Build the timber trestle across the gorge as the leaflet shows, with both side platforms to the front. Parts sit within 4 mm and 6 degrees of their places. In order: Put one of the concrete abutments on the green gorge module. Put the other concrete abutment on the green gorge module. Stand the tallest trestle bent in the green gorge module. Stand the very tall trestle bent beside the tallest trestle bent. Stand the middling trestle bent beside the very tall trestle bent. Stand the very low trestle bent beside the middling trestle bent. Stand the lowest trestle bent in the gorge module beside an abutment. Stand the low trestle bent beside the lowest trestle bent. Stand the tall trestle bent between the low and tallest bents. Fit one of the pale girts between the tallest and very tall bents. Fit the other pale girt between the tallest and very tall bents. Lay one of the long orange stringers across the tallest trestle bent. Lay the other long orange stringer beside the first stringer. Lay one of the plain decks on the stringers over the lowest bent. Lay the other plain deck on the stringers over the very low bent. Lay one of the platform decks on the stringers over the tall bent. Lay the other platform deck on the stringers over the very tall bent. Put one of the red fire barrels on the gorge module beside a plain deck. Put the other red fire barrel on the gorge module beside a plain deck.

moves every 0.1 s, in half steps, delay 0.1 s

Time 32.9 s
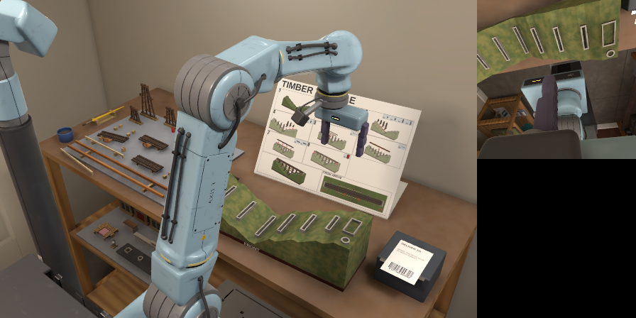C533 R546638473499600499578500437072e489577415

hold
B500503500
B500510500
B500519500
B500529500
B500538500
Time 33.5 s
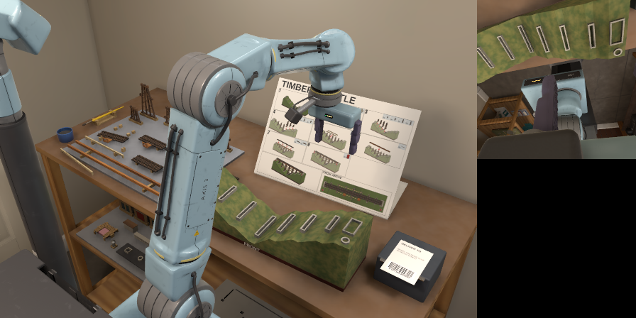C533 R541638477499600499578500437072e486577418

B500546500
B500552500
B500558500
B500562500
B500564500
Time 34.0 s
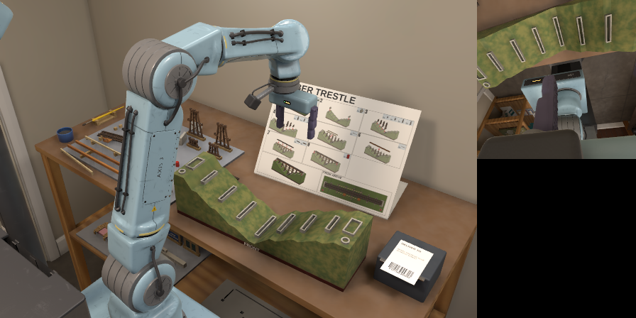C533 R516638497499600499578500437072e461577438

B500566500
B500566500
B499563500
B499561499
B501556499
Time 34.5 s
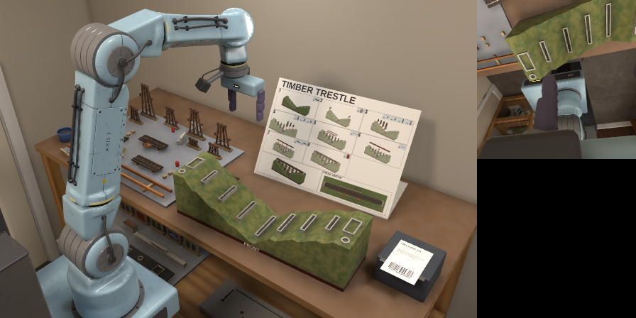C533 R492638516499600499578500437072e438577456

B501550500
B499542500
B499535500
B500526500
B500517500
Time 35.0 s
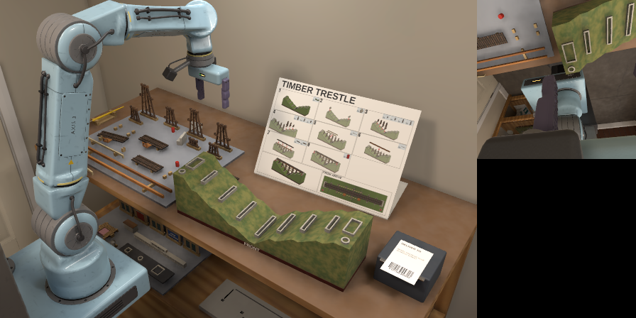C533 R473638531499600499578500437072e418577472

hold
hold
hold
hold
hold
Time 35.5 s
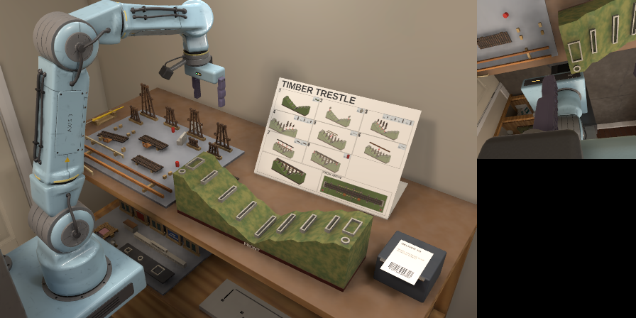C533 R471638533499600499578500437072e414577475

hold
R493516517500496500460
R484536538500494500460
R476556556500490500460
R472564566500488500460
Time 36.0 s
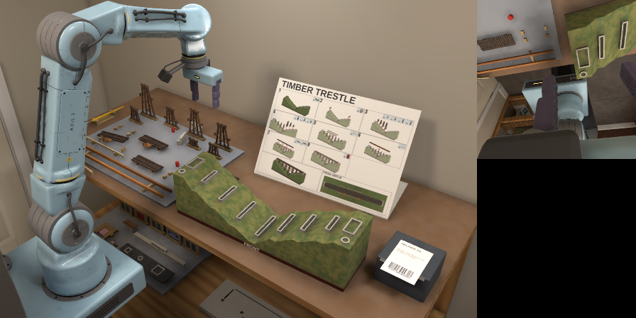C533 R468643538499600499580500440053e415578477

R469568571500486500500
R468570575502486500500
R469568571502486500500
R470568569500488498500
R469570571500488498500
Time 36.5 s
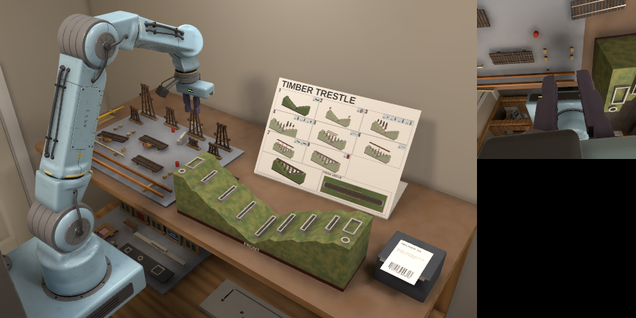C533 R460662557499600499587500451020e420583490

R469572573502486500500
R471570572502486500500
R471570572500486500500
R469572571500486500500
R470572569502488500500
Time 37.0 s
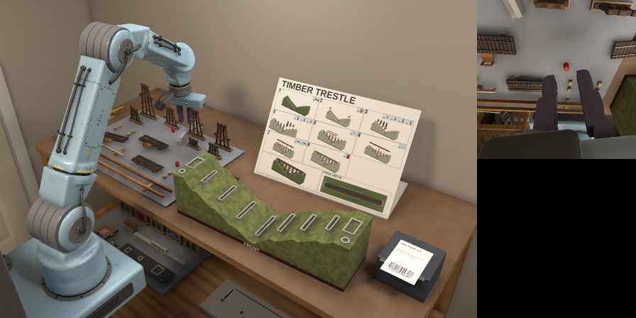C533 R451681577500600499593500463020e425592507

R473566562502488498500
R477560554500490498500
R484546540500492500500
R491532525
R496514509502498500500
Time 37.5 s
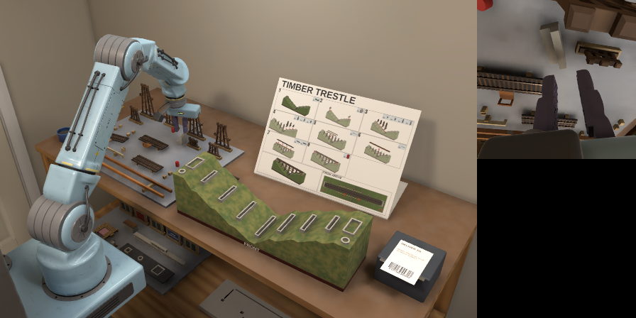C533 R445697592500600499596500472020e426605523

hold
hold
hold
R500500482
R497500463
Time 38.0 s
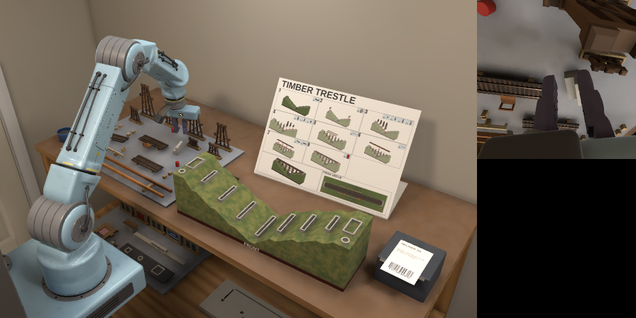C533 R445699592500600500596500472020e426606524

R494498450
R494498448500502500500
R495498456
R498500471
R498500487498500500500
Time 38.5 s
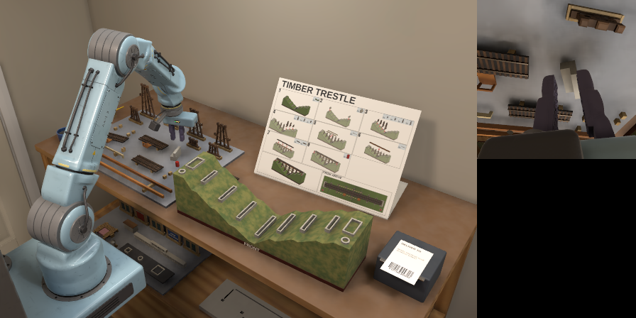C533 R444698579500600501596500471020e425599516

hold
R500500500
hold
hold
hold
R498500479
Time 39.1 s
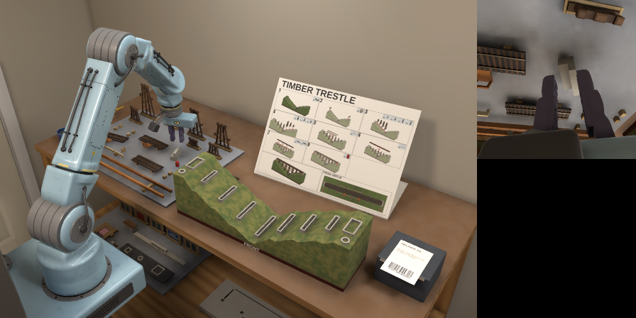C533 R444698579500600500596500471020e425598516

R496500460
R496498458
R496500471
R497500483
hold
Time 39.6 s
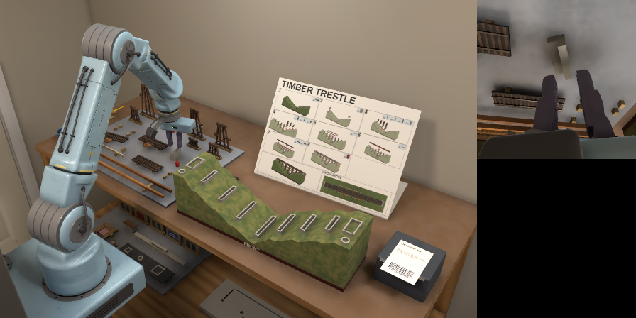C533 R443698570500600500596500471020e424594511

hold
hold
R503510505
R508520510
R508524510
R505522505
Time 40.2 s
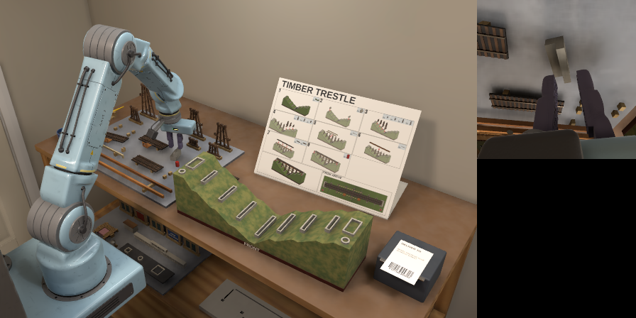C533 R444700571500600500596500471020e425595512

R502520502
R502518500
R502512498
R504506499
hold
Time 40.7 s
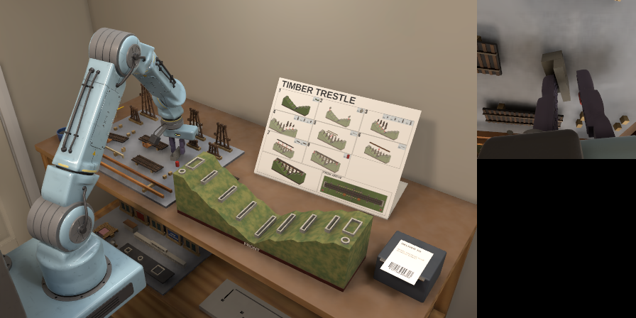C533 R444705572500600500596500471020e427598515

hold
R500500498500500500480
hold
R500500500
hold
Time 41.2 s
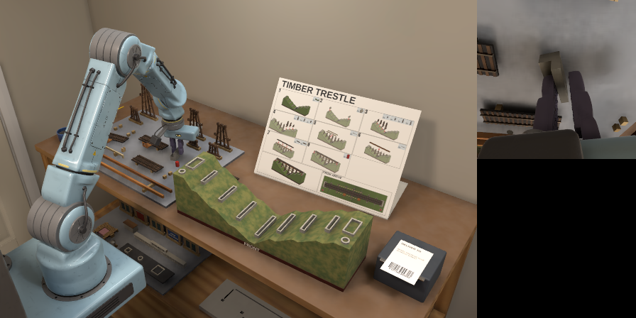C533 R445705571500600500596500471008e427598515

hold
hold
hold
hold
R500480498
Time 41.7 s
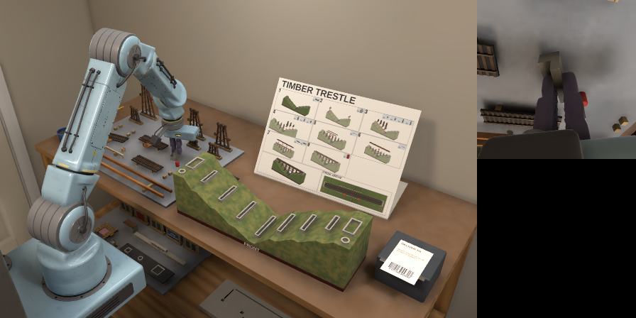C533 R445705571500600500596500471007e427598515

R503456495500502500500
R515428485500504500500
R528412473500504500500
R539412457500504500500
R550422445500506500500
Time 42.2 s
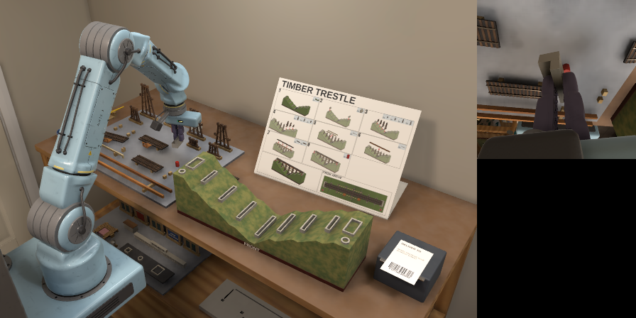C533 R449689567500600500595500469007e425592506

R560434437500506500500
R565444432500506500500
R568452426500506500500
R571460423500506500500
R571468423498506500500
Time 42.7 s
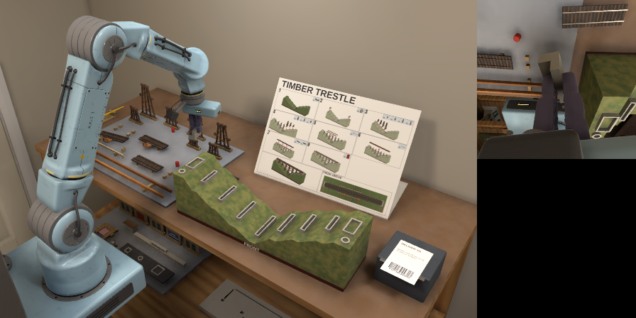C533 R466672548500600501593500463007e425584490

R572472425498504500500
R575476423500504500500
R576480419500506498500
R576486419500506498500
R576488419500506500500
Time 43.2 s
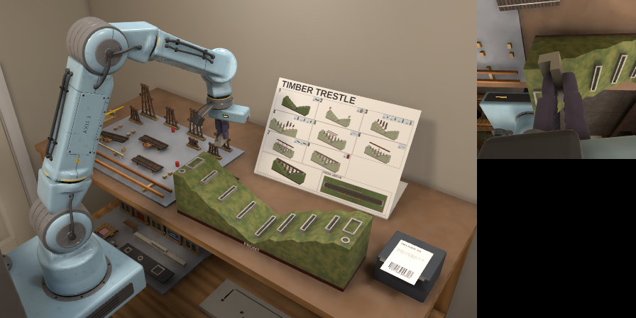C533 R487666527501600501591500459007e428582480

R578492418500506500500
R576496417500506500500
R574498419500506500500
R576500419498506500500
R576500419498506500500
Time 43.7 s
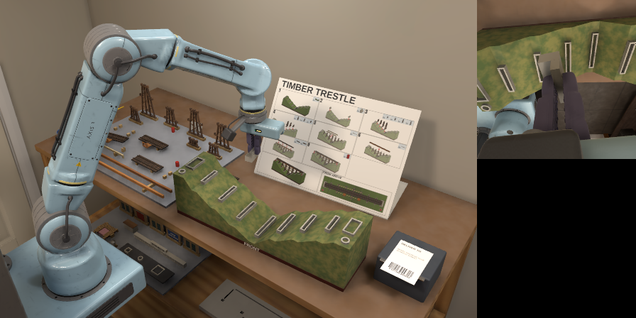C533 R508664505500600501589500454007e436584475

R576502419500506500500
R576504417
R576502419500504498500
R578502418500506498500
R576502419500506500500
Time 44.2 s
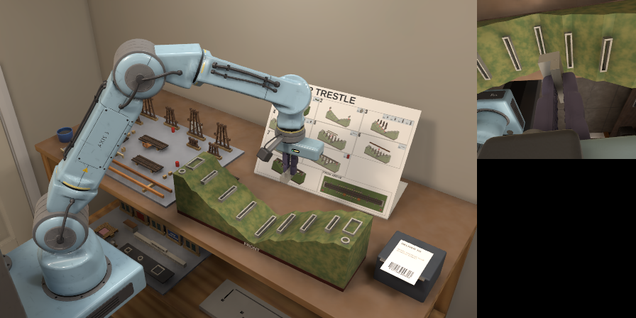C533 R529664483500600501586500450007e450590469

R576504419500506500500
R574504419500506500500
R574506417500506498500
R573508421500506498500
R568510428500506500500
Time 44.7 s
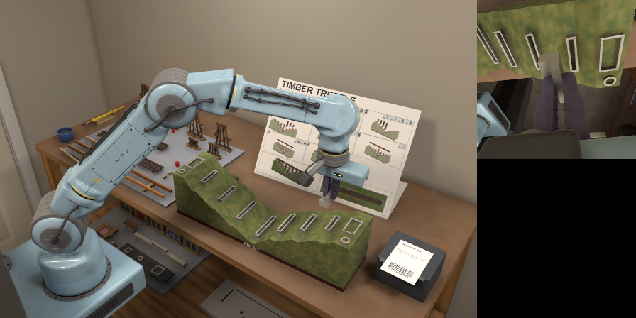C533 R549666461501600501583500445007e466602461

R557516438500504500500
R536522462
R516524483500502500500
R505514497
hold
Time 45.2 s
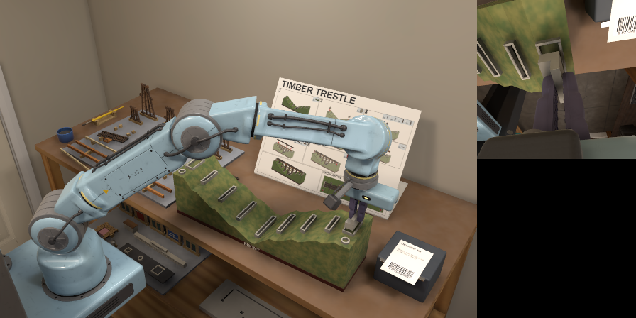C533 R560671449500600501582501442007e478616454

hold
hold
R499502504
R500504508
R501506506
R502508502
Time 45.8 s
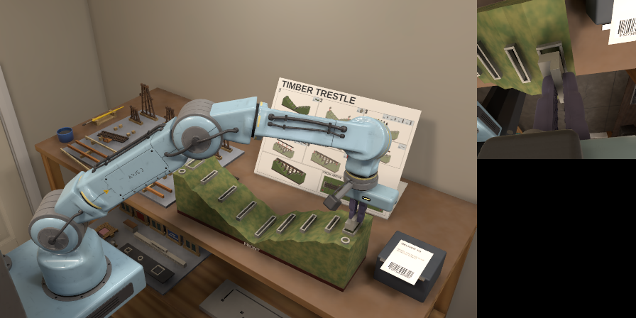C533 R560671450500600501582500442007e479616455

R500510500
R500510500
R500510500
R500508500
R500506500
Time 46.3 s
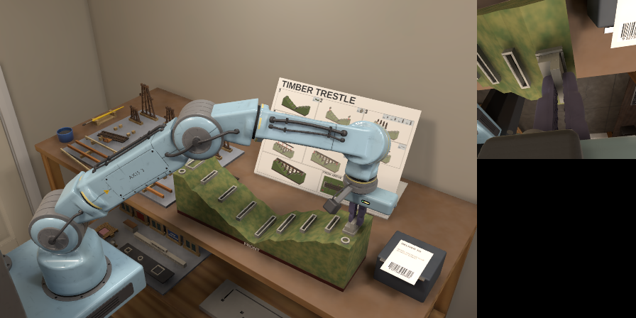C533 R560674450500600501582500442007e479616455

R500502500
hold
hold
R500500500500500500513
hold
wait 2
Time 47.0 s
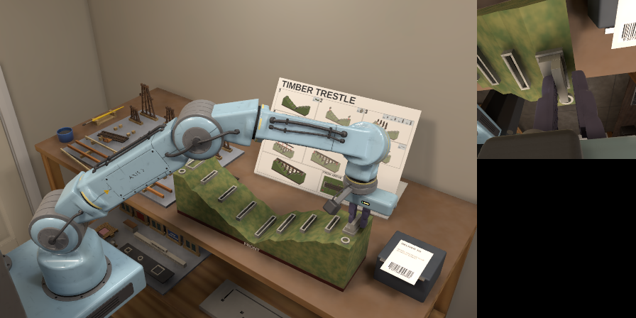C533 R560674450500600501582500442020e479616455

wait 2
R495500503
R493496505
R495480505
R497466505500496500500
R489470522500488500500
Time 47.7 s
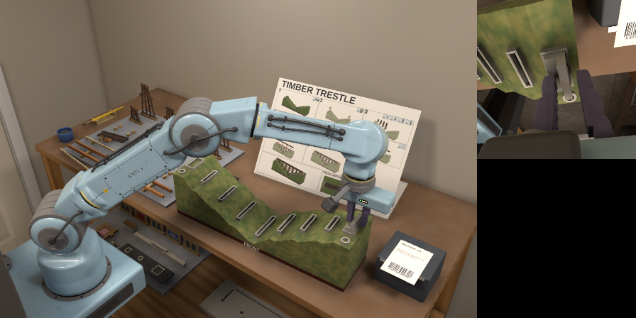C533 R559673451500600501582500442020e478615455

R479484545500480500500
R471498563498472500500
R467508571498468500500
R464508578500466500500
R464502576500468500500
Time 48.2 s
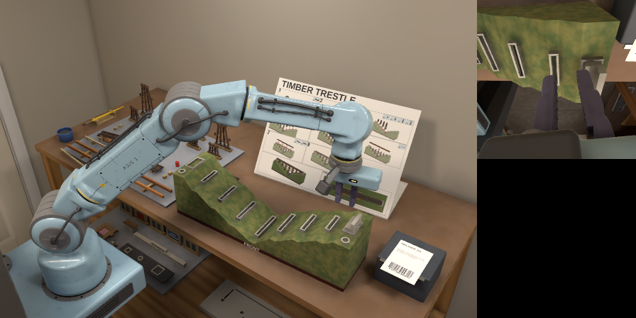C533 R553669464500600500592500461020e472608461

R464494576500468500500
R464492576500466500500
R465488572498468500500
R468488567498472500500
R477490552500478500500
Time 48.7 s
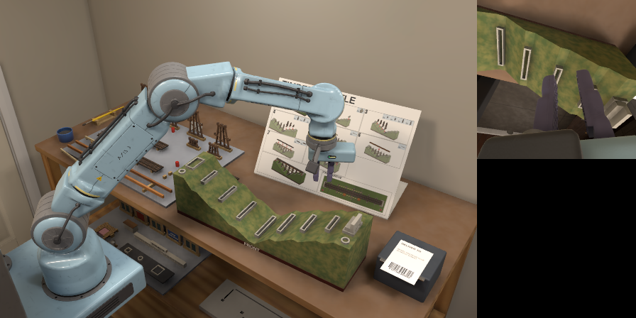C533 R543668484500600500600500491020e465601468

R486494530500486500500
R493496515
R497498505500498500500
hold
hold
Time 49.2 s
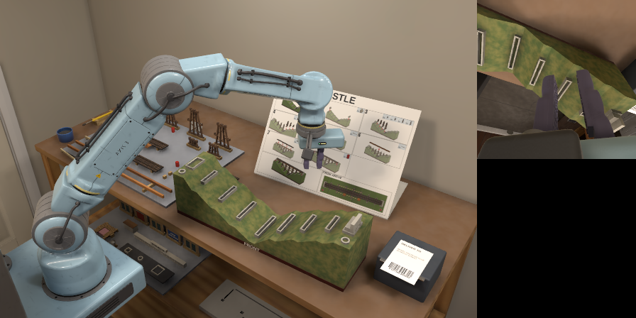C533 R539666493501600500600500503020e462599471

hold
hold
R502500498
hold
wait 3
B500507500
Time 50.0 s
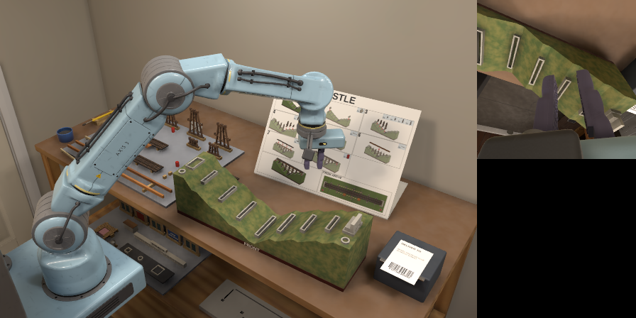C533 R540666492500600500600500503020e462599471

B500521500
B500536500
B500547500
B500553500
B500556500
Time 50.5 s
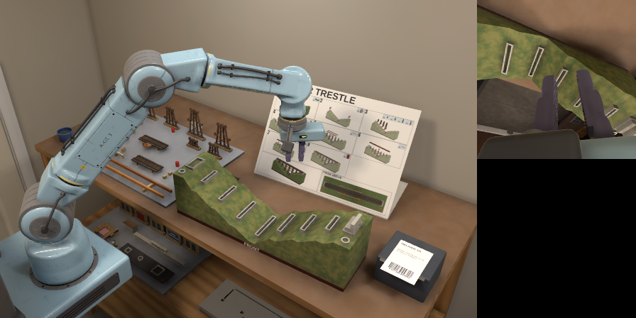C533 R527666503500600500600500503020e451599479

B500555500
B500549500
B500539500
B500526500
B500512500
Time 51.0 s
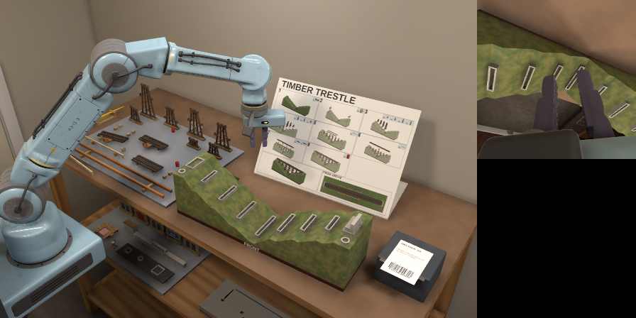C533 R506666519501600500600499503020e430599497

hold
hold
hold
hold
hold
R487502526498490502497
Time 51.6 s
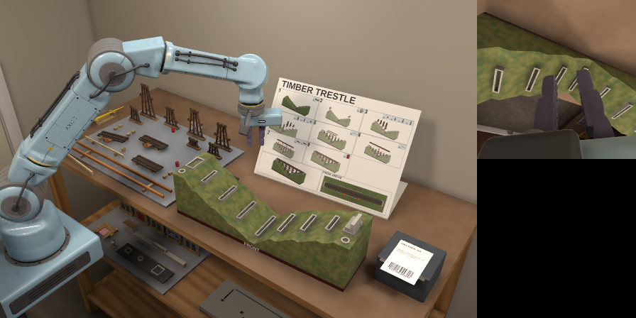C533 R505666520500600500600500503020e428599499

R473504554496480501500
R461504582496472501500
R455504593495466503500
R451506602493462505500
R453508601493462505500
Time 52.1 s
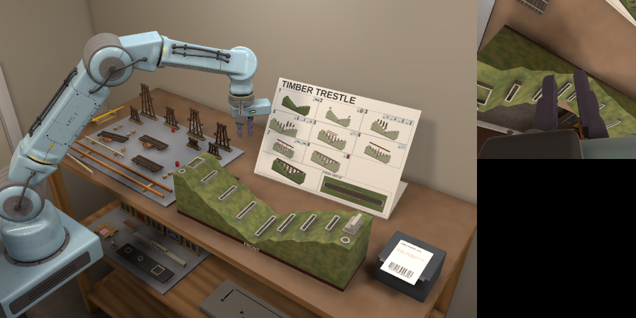C533 R497667536499600497597502523017e424598505

R452506598495464505500
R452506598495464505500
R451506600495464505500
R451508602494462507500
R452506598494464507500
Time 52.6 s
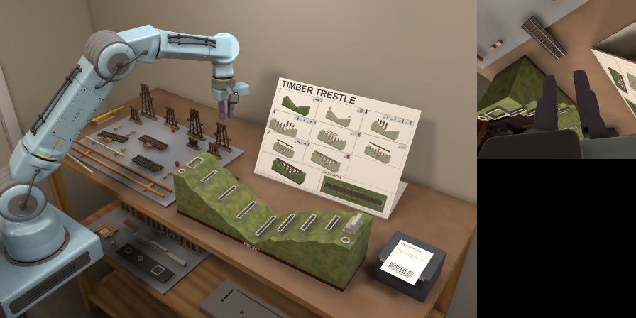C533 R482669566497599489581509558017e422603522

R451506600496464507500
R451506600496464507500
R451506600496464509500
R451508600496464509500
R454510597496464509500
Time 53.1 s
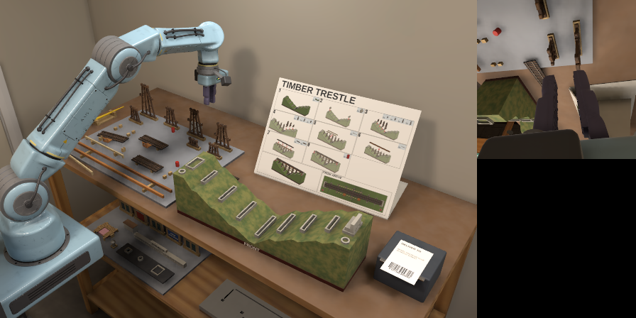C533 R470670591494599484558516580017e421612536

R458514585496468507500
R465526571496472507500
R475556552498470510500
R485586536498468510500
R492598519496468509500
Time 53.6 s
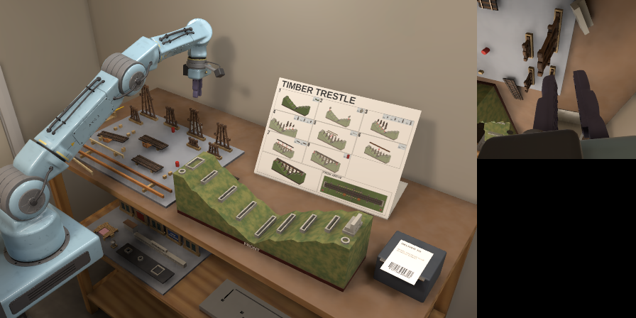C533 R459678612492597479530523593017e419631555

R494594509498470510500
R497572504498476508500
R500546500499484504500
R500522500
hold
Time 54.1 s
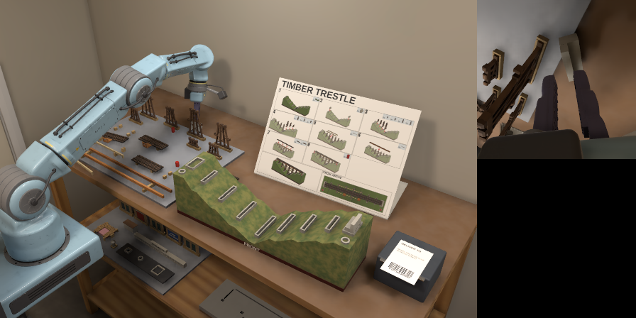C533 R458699615491596474504527596017e421641559

hold
hold
R498506502500498502500
R495514503497496504500
R498520502498496502500
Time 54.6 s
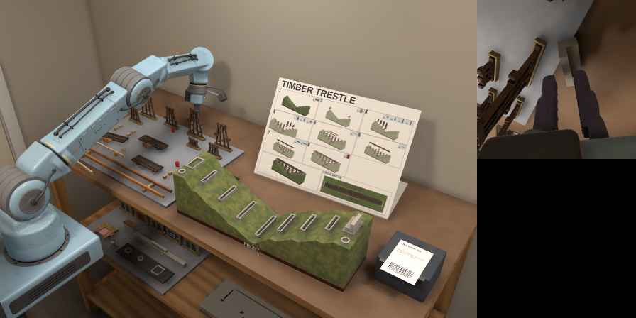C533 R458701615490596474502527596017e421641559

R498520498
R500516498
R500512500
R500510502
R500504502
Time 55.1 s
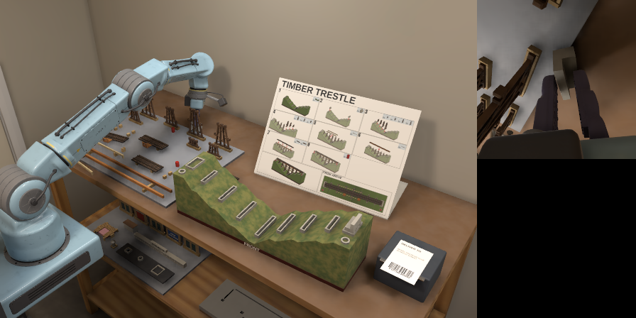C533 R457705615490596473501528596017e421643560

hold
R500500502
R500500500500500500483
R500500500
hold
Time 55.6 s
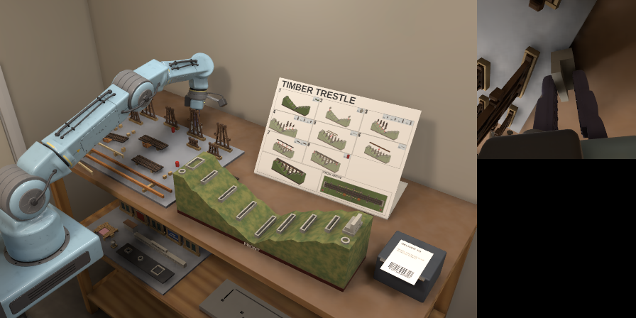C533 R457706616490596473501528596012e421644560

hold
hold
hold
hold
hold
R500478500
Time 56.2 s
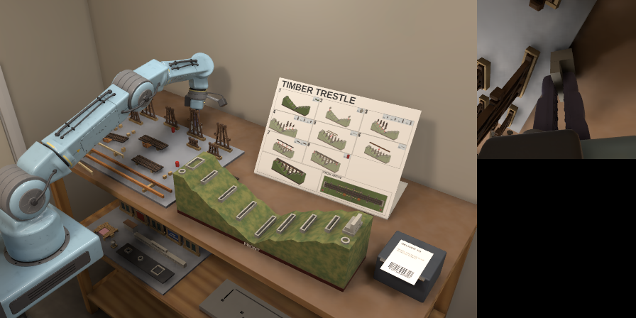C533 R457706616490596473501528596007e421644560

R500454500
R500430500500506498500
R500420498499516496500
R499420496499526494500
R499424494500532492500
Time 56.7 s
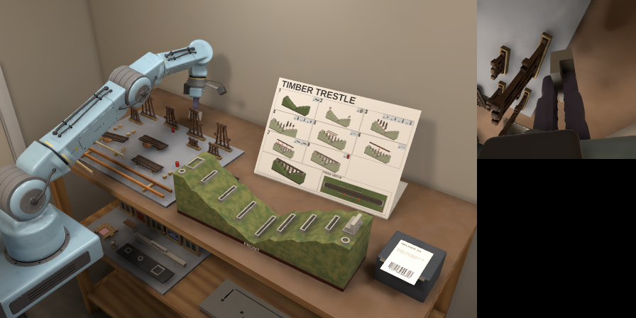C533 R457692616490596473507527596007e419640560

R501426486500536492500
R502428480500538492500
R502432470500538490500
R502440460498536489500
R502452447498538491500
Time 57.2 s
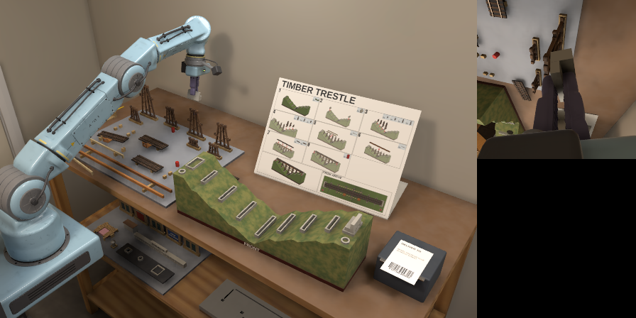C533 R458672611490597477541525588007e417629555

R504466438500538492500
R506480430500536492500
R505486427500536492500
R505492425500538492500e489438433
R505496425500538492500
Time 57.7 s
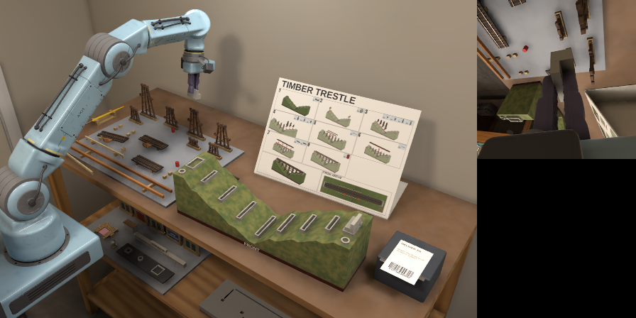C533 R459663594490597479571521567007e414609540

R505496425500538492500
R505498427500538492500
R507498426499538494500
R507498426501538494500
R507500424501538494500
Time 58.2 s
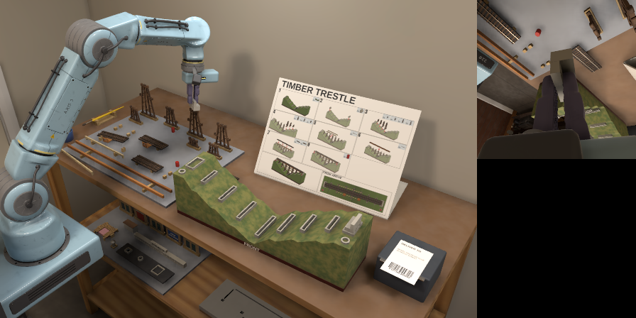C533 R460663573491598483591515538007e410596524

R505500425499536494500
R505502427499536494500
R505502427499538494500
R507502426499538494500
R507502426499538496500
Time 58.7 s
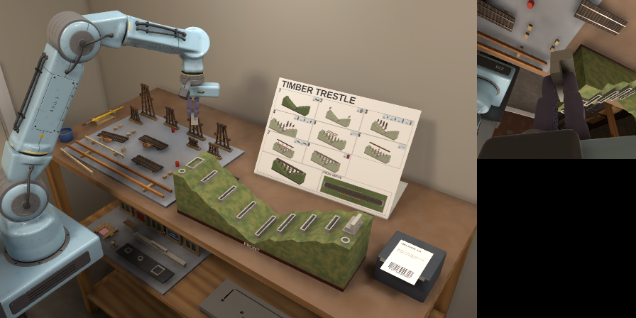C533 R462663553491599486600509502007e404588513

R505502424501538496500
R505504425501538496500
R505506424499538496500
R507508426499538496500
R506510428501538496500
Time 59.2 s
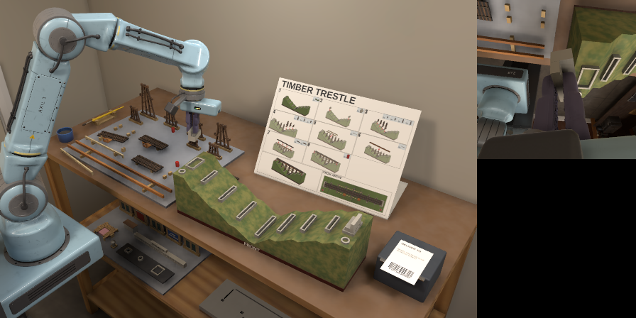C533 R464664530491599490593504463007e399583503

R505514434501534496500
R503522454498524498500
R502524478498514498500
R501516494
hold
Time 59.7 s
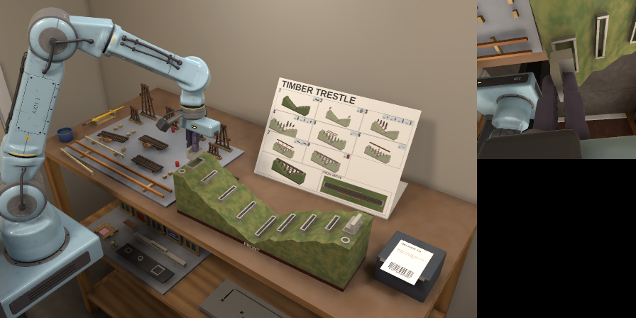C533 R465669518492599492582502443007e399582500

hold
hold
R498508498498500502500
R499514496
R498514498
R498510498
